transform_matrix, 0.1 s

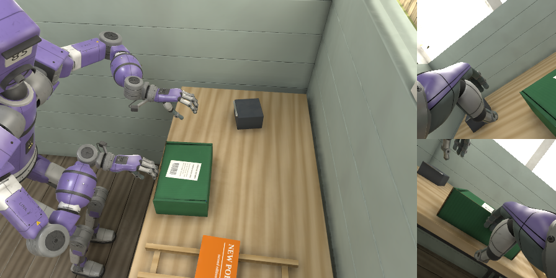R 444 7 47, 53 3 -85, 84 4 53, 56, tips 16 11 125, 21 82 125, 4 82 125, -12 83 122. L 563 217 171, 62 -1 -79, -79 2 -62, 55, tips 15 -12 125, 21 -81 125, 4 -82 125, -13 -82 121. Base. Camera 761 -643 984, -9 67 -74, 99 12 -1
right matrix: -0.048 0.845 0.533 0.444 0.999 0.037 0.031 0.007 0.006 0.534 -0.845 0.047; gripper: 0.056; thumb: 0.016 0.011 0.125; index: 0.021 0.082 0.125; middle: 0.004 0.082 0.125; ring: -0.012 0.083 0.122
left matrix: -0.025 -0.788 0.615 0.563 -1.000 0.020 -0.015 0.217 -0.001 -0.615 -0.788 0.171; gripper: 0.055; thumb: 0.015 -0.012 0.125; index: 0.021 -0.081 0.125; middle: 0.004 -0.082 0.125; ring: -0.013 -0.082 0.121
base: 0.000 0.000 0.000

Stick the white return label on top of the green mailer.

right matrix: -0.050 0.845 0.532 0.461 0.999 0.039 0.031 0.008 0.006 0.533 -0.846 0.044; thumb: 0.015 0.011 0.125; middle: 0.004 0.083 0.126
left middle: 0.004 -0.081 0.125
